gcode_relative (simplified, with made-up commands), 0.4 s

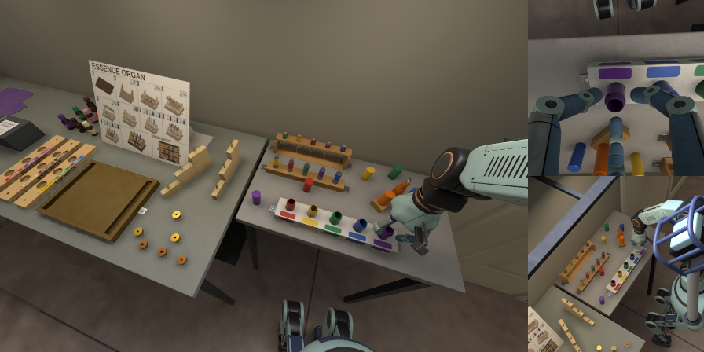R 302 -81 77, 0 0 -100, 66 75 0, 40, tips 0 -27 147, 24 14 146, -24 14 147. Base. Camera 49 222 592, 58 10 -81, 16 -99 0

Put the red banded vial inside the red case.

G91 G1 X26.4 Y36.5 Z29.1 A0.4 B-0.1 C0.5 S34.7
M100 (thumb) 0.0 4.0 -0.1
M100 (index) -4.2 -2.0 0.0
M100 (middle) 4.5 -3.5 0.8
